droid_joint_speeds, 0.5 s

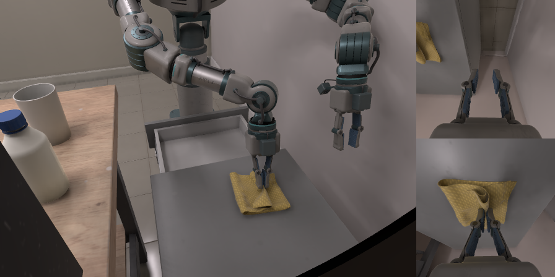R joints 80 1 -89 52 56 -71 65, 661 13 634, 30 -5 -95, 13 99 -1, 3. L joints 84 35 -80 77 66 -72 40, 677 222 721, 31 -2 -95, 5 100 -1, 30. Torso joints 211. Camera 1078 -239 1139, -76 21 -61, 29 96 -3

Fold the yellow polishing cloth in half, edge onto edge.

[0.00, -0.13, 0.02, -0.17, 0.01, 0.01, -0.05, 0.56, 0.00, 0.00, 0.00, 0.00, 0.00, 0.00, 0.00, 0.68, 0.000]
